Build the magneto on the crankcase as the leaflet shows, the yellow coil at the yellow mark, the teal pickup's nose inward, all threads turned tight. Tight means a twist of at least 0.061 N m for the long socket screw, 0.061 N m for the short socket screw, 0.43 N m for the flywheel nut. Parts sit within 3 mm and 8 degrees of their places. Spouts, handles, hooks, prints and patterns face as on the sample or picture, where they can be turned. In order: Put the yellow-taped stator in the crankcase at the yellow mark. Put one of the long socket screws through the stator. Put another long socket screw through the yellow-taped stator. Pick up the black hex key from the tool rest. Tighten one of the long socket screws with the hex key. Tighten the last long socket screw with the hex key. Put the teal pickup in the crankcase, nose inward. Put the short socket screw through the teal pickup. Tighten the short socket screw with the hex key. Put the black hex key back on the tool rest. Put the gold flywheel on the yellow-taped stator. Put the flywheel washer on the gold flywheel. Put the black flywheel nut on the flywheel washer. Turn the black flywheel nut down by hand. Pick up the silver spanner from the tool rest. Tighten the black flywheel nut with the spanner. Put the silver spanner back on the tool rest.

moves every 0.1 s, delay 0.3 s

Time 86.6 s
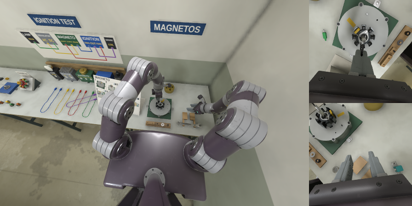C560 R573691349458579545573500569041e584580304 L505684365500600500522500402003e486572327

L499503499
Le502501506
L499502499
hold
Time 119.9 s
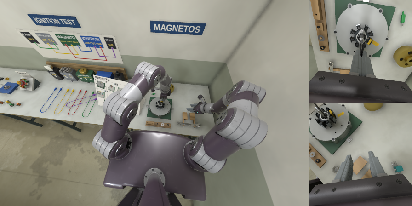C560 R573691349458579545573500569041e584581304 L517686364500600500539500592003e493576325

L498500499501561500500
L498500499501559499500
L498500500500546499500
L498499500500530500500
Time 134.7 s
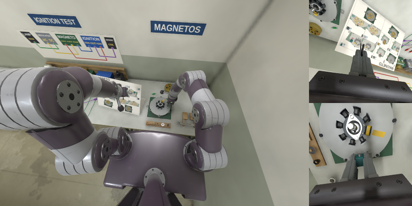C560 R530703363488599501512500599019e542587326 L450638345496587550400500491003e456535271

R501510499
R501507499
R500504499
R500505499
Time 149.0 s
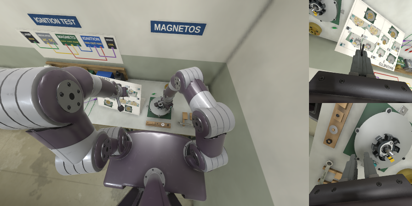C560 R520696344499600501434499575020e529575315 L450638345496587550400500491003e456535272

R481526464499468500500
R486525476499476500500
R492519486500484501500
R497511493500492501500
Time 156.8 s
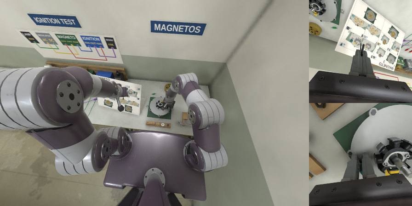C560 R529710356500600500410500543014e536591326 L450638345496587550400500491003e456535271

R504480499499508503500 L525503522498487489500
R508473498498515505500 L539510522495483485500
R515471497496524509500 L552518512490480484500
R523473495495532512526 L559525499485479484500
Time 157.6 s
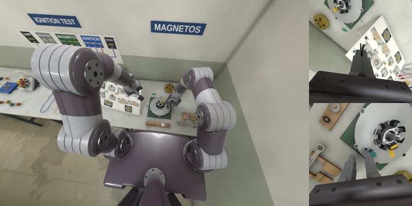C560 R538695354482598498441491580040e550578322 L475648353505595532417521449003e463539293

R532492495498539514500 L555537505487473496500
R532493495498539514500 L554537506490472497500
R533495495498539514500 L553538505492471498500
R533497495499538515500 L551539504493470499500
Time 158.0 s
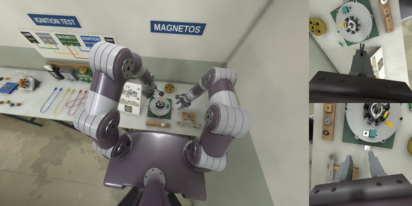C560 R550691352465593507488488599040e562576318 L495661354505599515440515422003e473546306

R531499495501537514500 L547540503494470500500
R529502496501534513500 L541539503495471501500
R522503497501526509500 L529532501497477500500
R514503498500517506500 L518522501498485500500
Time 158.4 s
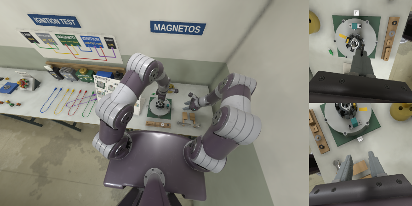C560 R566690350455584532550494586040e579578308 L519679357501600503483504402003e493567320

R505501498500509503500 L508511500499492499500
hold
hold
hold
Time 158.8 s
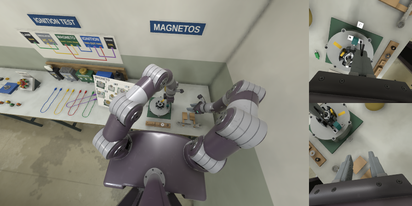C560 R573691349457579544572500569040e583580305 L527689358499600500506500400003e500578323

hold
hold
R498499499
hold
hold
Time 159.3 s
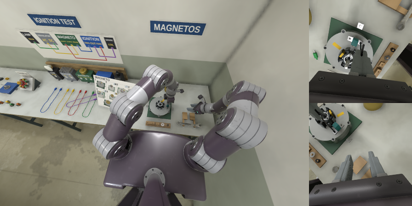C560 R573691349457579545573501569040e584581304 L528690358500600500507500400003e500579323

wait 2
L498500499501501500500
hold
L498499499500500500500
hold
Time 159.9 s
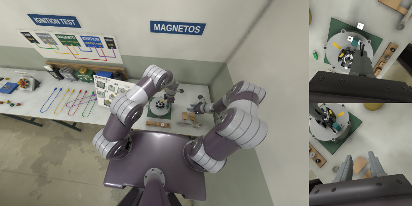C560 R573691349457579545573501569040e584581304 L528690358500600500507500400003e500579323

hold
L499502499
L499505499
L499504499
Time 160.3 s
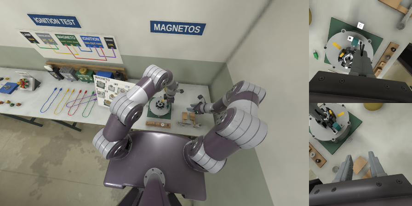C560 R573691349457579545573501569040e584581304 L528690358500600500507500400003e500579323

hold
hold
L499499500500515500500
L499499500500531500500
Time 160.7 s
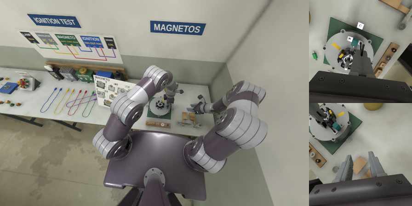C560 R573691349457579545573501569040e584581304 L528691358500600500507500400003e501580323

L499500500501545500500
L499500500501554500500
L500500500500559500500
L500500500500560500500
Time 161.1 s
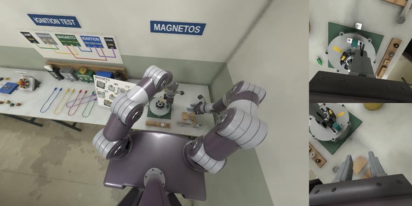C560 R573691349457579545573501569040e584581304 L528691358500600500478500402003e501580323

L500500500500561499500
L500500500501561499500
L500500499501560500500
L500500499501560500500
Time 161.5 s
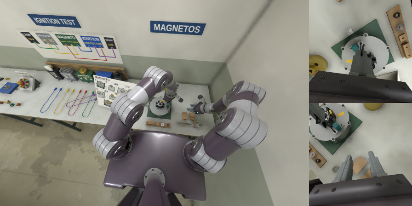C560 R573691349457579545573501569040e584581304 L528692359500600500412500452003e501581323

L500500499500561500500
L499500499500561499500
L499500499501561499500
L499500498501560500500
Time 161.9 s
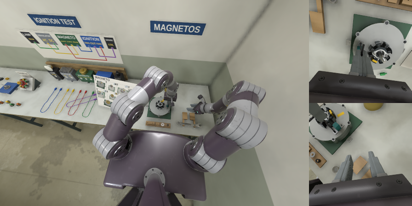C560 R573691349457579545573501569040e584581304 L529692359500600500407500536003e501581323

L499500498501560500500
R499499499 L499500498500561500500
L499500498500561500500
L498500498501560500500
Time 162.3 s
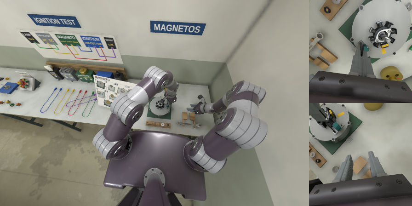C560 R573691349457579545573501569040e584581304 L529692358500600500468500595003e501581323

L498500499501560499500
L498500499500561500500
L498500499500561500500
L498500499501560500500
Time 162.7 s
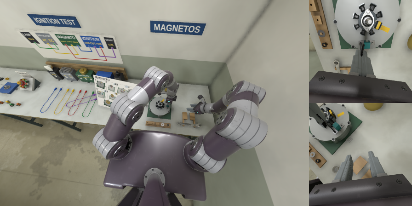C560 R573691349457579545573501569040e584581304 L529692358500600500552500586003e501581323

L497500499501560499500
L497500500501558499500
L498500500500545500500
L498499500501529500500
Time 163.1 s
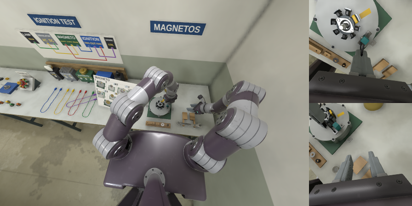C560 R573691349457579545573501569040e584581304 L528692358500600499597500526003e501581323

L499497500501515500500
L499494500500502500500
L499493499500483500500
L499496499501466500500
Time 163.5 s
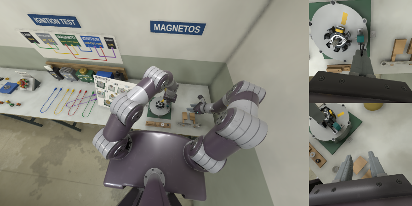C560 R573691349457579545573501569040e584581304 L528692358500600500591500459003e501580323

L500499499500452500500
L501500499500443500500
L500499499500439500500
L500499499500439501500
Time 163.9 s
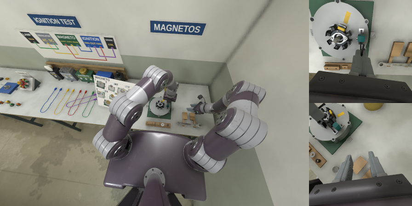C560 R573691349457579545573501569040e584581304 L528690358500600500599500489003e501579322

L500499499499439500500
L500499500499438500500
L499499500500438500500
L499499500500439501500
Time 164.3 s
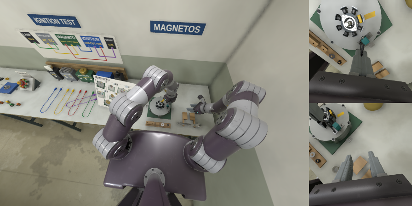C560 R573691349457579545573501569040e584581304 L528690358500600500572500569003e501580322

L499499500500439500500
L499499501500438500500
L499499501500438500500
L499499500499438500500
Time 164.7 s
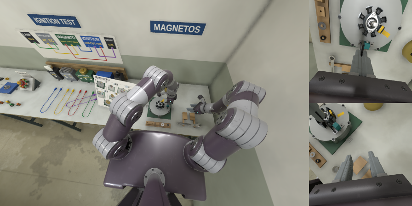C560 R573691349457579545573501569040e584581304 L529690358500600500492500600003e501580322

L498499500499438500500
L498499500500439500500
L498499499500439500500
L498499499500438500500
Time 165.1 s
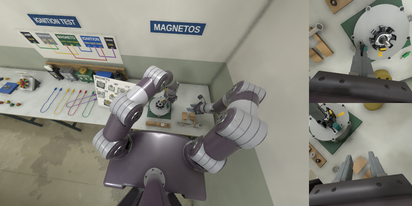C560 R573691349457579545573501569040e584581304 L529690359500600500417500556003e501580323

L498499499500438500500
L498499499500439500500
L498499499500439500500
L498499498500438500500
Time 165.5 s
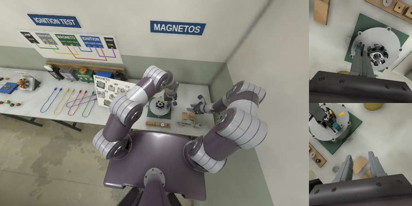C560 R573691349457579545573501569040e584581304 L528690359500600500404500471003e500580323

L498499498500438500500
L498499498499441500500
L498500498499457500500
L499501499500475500500
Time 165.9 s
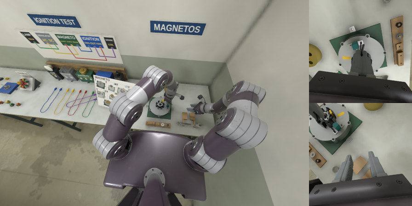C560 R573691349457579545573501569040e584581304 L528690358500600500462501408003e500579322

L499502499500489501500
L499502499
L499502499
L499502499
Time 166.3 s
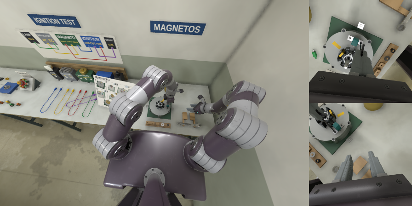C560 R573691349457579545573501569040e584581304 L528691358500600500515500401003e500580323

hold
hold
L499500500501514499500
L499500500501531499500
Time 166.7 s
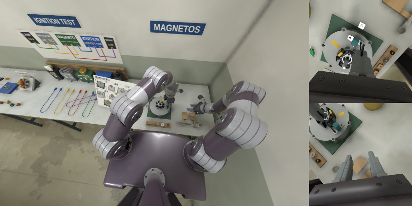C560 R573691349457579545573501569040e584581304 L528692358499600500516500401003e501581323

L499500500500546500500
L499500501500556500500
L499500500500561500500
L499500500501561499500
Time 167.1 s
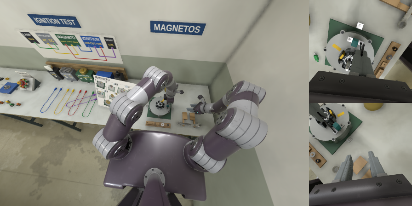C560 R573691349457579545573501569040e584581304 L528692358500600500487500401003e501581323

L500500500501561500500
L500500500501562500500
L500500500501562500500
L500500500500562499500
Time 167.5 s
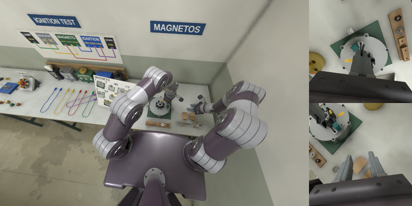C560 R573691349457579545573501569040e584581304 L528692359500600500416500445003e501581323

L500500499500561500500
L499500499501561500500
L499500499501562499500
L499500499501562499500
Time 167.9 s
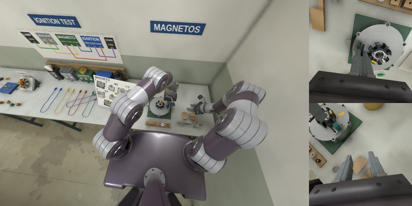C560 R573691349457579545573501569040e584581304 L528692359500600499405500531003e501582323

L499500498501562500500
L499500498501562500500
L499500498500562500500
L498500499500561500500
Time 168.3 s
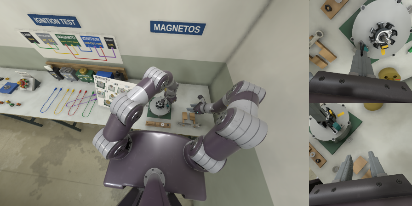C560 R573691349457579545573501569040e584581304 L529692358500600500464500593003e501581323

L498500499501561499500
L498500499501562499500
L498500499501562500500
L498500499501562500500
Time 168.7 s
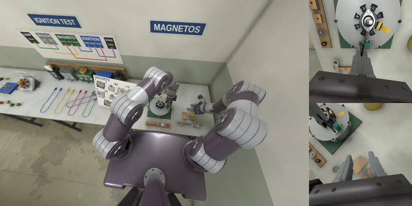C560 R573691349457579545573501569040e584581304 L529692358500600499550501587003e501581323

L497500500501561500500
L497500500501559500500
L498500500501546500500
L498500500501530499500
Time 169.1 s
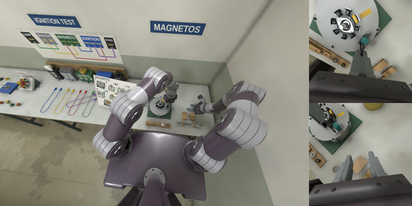C560 R573691349457579545573501569040e584581304 L528692358500600499599500516003e501581323

L498497500500514499500
L499494500500502500500
L499494499500483501500
L500496498501466500500
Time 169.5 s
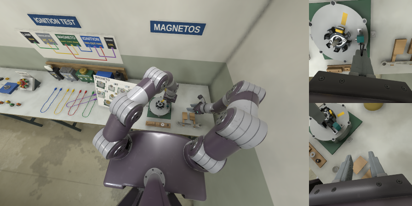C560 R573691349457579545573501569040e584581304 L528692358500600500591500459003e500581323

L500499498500451500500
L500499499500443500500
L500499500500439501500
L500499500500439501500
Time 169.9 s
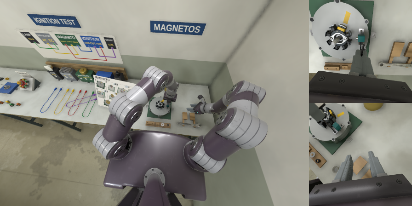C560 R573691349457579545573501569040e584581304 L528690358500600500599500489003e500580322

L500499499500439500500
L500499499500438500500
L499499500499438500500
L499499500499439500500
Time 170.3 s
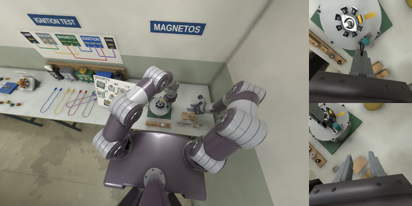C560 R573691349457579545573501569040e584581304 L528690358499600500572500569003e501580322

L499499501500439500500
L499499501500438500500
L499499500500438500500
L498499500500438500500
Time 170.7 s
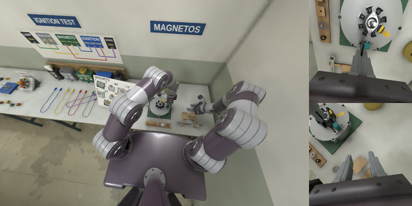C560 R573691349457579545573501569040e584581304 L529690358500600499492501600003e501580322

L498499500500439500500
L498499500499438500500
L498499499499438500500
L498499499500438501500
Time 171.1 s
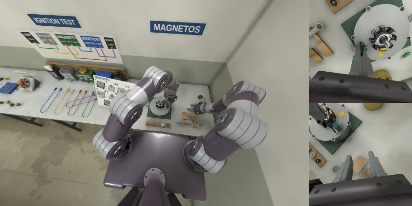C560 R573691349457579545573501569040e584581304 L528690359500600500417500556003e500580322

L498499499500439501500
L498499499500439500500
L498499499500438500500
L498499498500438500500
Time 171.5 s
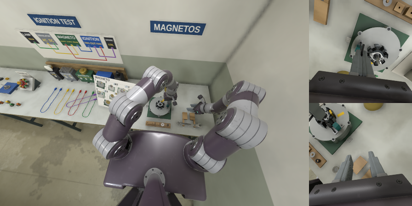C560 R573691349457579545573501569040e584581304 L528690359500600500404500471003e500580322

L498500498500438500500
L498500498500441500500
L499500498500457500500
L499500499500475500500
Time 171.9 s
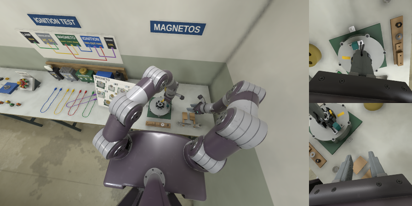C560 R573691349457579545573501569040e584581304 L528690358500600500462500408003e500580322

L499501499500489500500
L499502499
L499502499
L499502499
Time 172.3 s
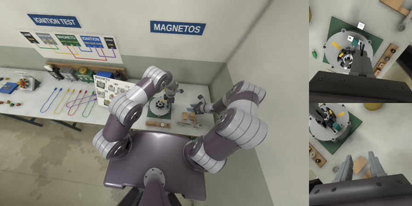C560 R573691349457579545573501569040e584581304 L528691358500600500515500401003e500580323

hold
hold
L499500500500514500500
L499500500500531500500
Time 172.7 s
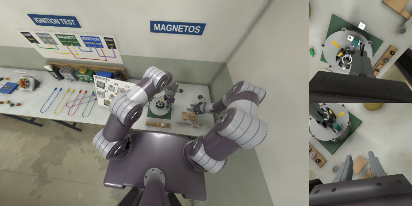C560 R573691349457579545573501569040e584581304 L528692358500600500516500401003e500581323

L499500500501547500500
L499500500501556500500
L499500500500561500500
L499500501500562500500
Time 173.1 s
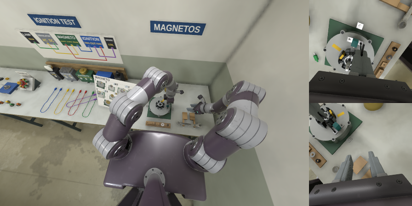C560 R573691349457579545573501569040e584581304 L528692358500600500488500401003e500581323

L499500500500562499500
L500500500501562500500
L500500500501562500500
L500500500501562500500
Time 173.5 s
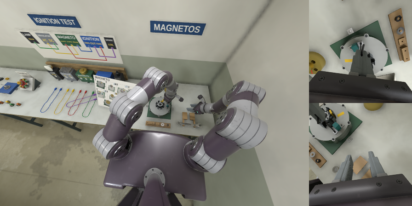C560 R573691349457579545573501569040e584581304 L528692359500600500416500445003e500582323

L500500499501562499500
L500500499501562499500
L500501499501562500500
L499501499501562500500
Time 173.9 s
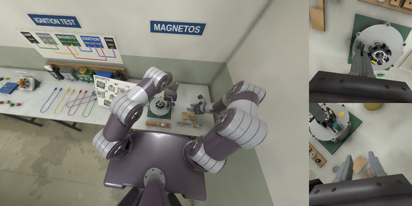C560 R573691349457579545573501569040e584581304 L528692359500600500405500531003e501582323

L499501499501562499500
L499501499501562499500
L499501499501562500500
L499501498501562500500
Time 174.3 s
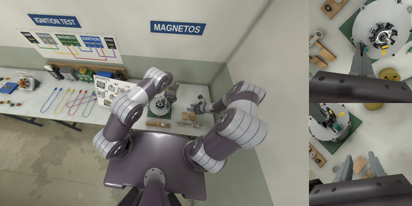C560 R573691349457579545573501569040e584581304 L529692358500600500464500593003e501582323

L498501499500562500500
L498501499500562499500
L497501499501561499500
L497501499501561499500
